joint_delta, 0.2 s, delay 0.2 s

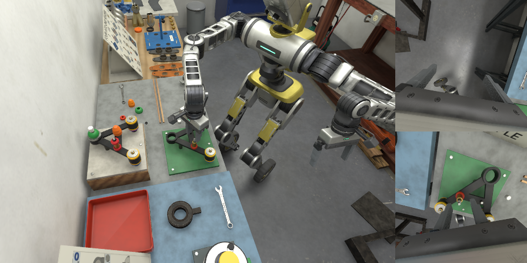R joints 91 -1 -90 51 -89 91 52, 539 19 142, 0 0 -100, 0 -100 0, 42. L joints 133 98 -113 129 -98 109 -92, 303 434 208, 13 22 -97, 87 -50 0, 110. Torso joints 325. Base. Camera 915 416 836, -45 -45 -78, -73 68 3

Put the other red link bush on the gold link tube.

R510638495600476478464501 B500500500
